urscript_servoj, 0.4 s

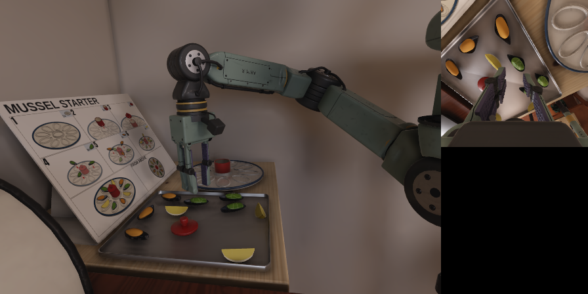R joints 66 113 -75 103 -64 99 -102, 676 -75 73, 0 -1 -100, -59 -81 1, 34. Torso joints 582. Base. Camera 527 411 270, 18 -95 -24, -98 -18 -5
servoj([1.1511, 1.9759, -1.3090, 1.7891, -1.1172, 1.7235, -1.7840])
rq_move(183)
set_torso([0.582])
set_base([0.000, 0.000, 0.0000])

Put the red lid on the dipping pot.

servoj([0.9846, 1.9717, -1.3167, 1.8042, -1.1175, 1.7030, -1.4655])
